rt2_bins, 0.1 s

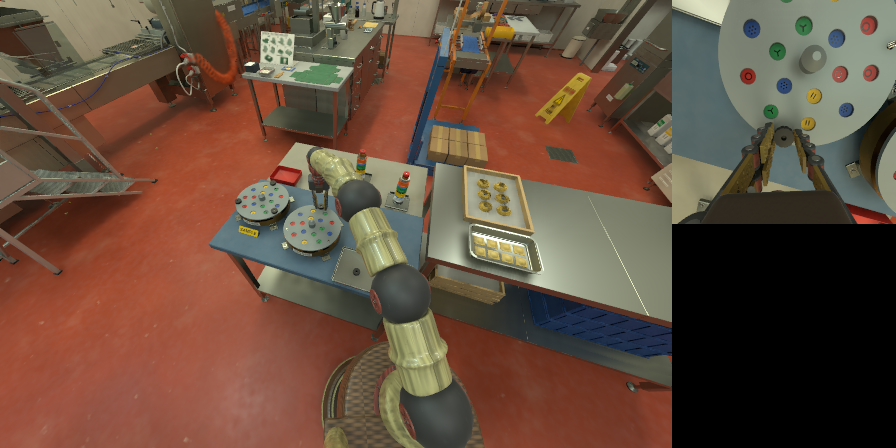R 811 247 949, 1 0 -100, -2 100 0, 31. Camera 58 193 1764, 61 -2 -79, -2 -100 0

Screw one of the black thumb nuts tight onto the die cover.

0 128 128 128 128 128 129 219
